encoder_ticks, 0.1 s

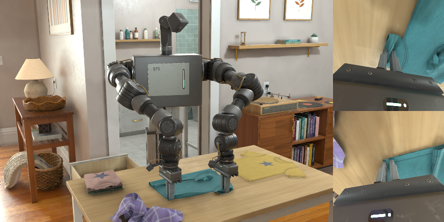R joints 83 -4 -123 51 -60 14 42, 603 -70 814, 0 0 -100, -94 -33 0, 9. L joints 85 12 -122 71 -57 6 81, 580 168 814, 0 0 -100, -94 -33 0, 10. Torso joints 783. Base. Camera 1910 -262 1445, -97 13 -21, 14 99 -1
2990,2002,650,2631,1369,2202,2523,9,3019,2186,658,2853,1397,2118,2970,10,783,0,0,2048

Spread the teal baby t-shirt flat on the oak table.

2988,2010,653,2644,1371,2193,2527,8,3014,2191,660,2862,1401,2111,2974,7,783,0,0,2048
